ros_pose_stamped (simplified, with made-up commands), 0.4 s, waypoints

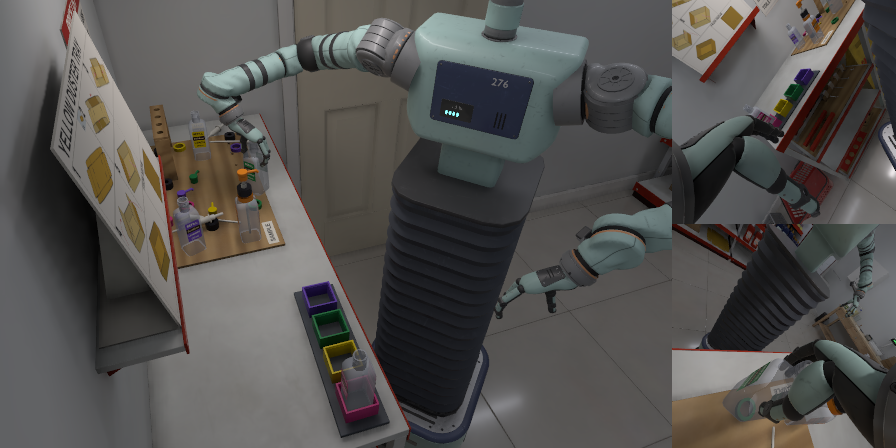R 120 -536 154, 0 -1 -100, 4 100 -1, 46, tips 13 9 104, 18 68 105, 3 68 105. L 336 209 183, 0 0 -100, -50 87 0, 81, tips 13 10 103, 18 -89 104, 3 -90 105. Base. Camera 1014 160 879, -68 -34 -65, -46 89 1
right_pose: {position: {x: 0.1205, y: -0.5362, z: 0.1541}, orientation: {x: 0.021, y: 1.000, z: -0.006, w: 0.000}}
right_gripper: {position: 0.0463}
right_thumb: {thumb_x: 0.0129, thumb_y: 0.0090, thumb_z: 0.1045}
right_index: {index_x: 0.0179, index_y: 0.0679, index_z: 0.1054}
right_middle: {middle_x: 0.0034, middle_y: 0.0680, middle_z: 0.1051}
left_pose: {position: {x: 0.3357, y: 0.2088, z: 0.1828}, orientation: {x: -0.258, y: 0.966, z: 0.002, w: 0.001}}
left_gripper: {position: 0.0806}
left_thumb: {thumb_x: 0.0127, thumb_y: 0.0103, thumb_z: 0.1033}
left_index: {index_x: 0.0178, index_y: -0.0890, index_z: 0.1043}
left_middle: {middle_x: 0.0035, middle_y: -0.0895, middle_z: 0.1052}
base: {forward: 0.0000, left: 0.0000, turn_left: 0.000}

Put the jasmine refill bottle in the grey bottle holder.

right_pose: {position: {x: 0.1484, y: -0.3945, z: 0.1711}, orientation: {x: 0.109, y: 0.994, z: 0.000, w: 0.001}}
right_gripper: {position: 0.0318}
right_thumb: {thumb_x: 0.0137, thumb_y: 0.0192, thumb_z: 0.1037}
right_index: {index_x: 0.0177, index_y: 0.0609, index_z: 0.1041}
right_middle: {middle_x: 0.0035, middle_y: 0.0629, middle_z: 0.1042}
left_pose: {position: {x: 0.3357, y: 0.2090, z: 0.1828}, orientation: {x: -0.258, y: 0.966, z: 0.001, w: 0.002}}
